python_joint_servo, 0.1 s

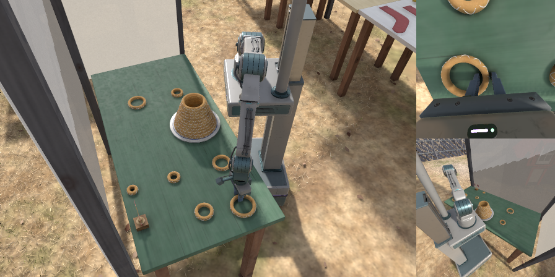R joints -82 64 -2 82 3 34 59, 147 579 14, -1 1 -100, 34 -94 -1, 27. Torso joints 583. Base. Camera 293 1309 1207, -2 -66 -75, -100 3 0
arm.servo_j([-1.437, 1.113, -0.028, 1.437, 0.056, 0.586, 1.035])
arm.gripper.move(0.027)
torso.move(0.583)
base.move(0.000, 0.000, 0.000)

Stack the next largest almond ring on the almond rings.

arm.servo_j([-1.438, 1.114, -0.028, 1.435, 0.056, 0.587, 1.035])
arm.gripper.move(0.024)
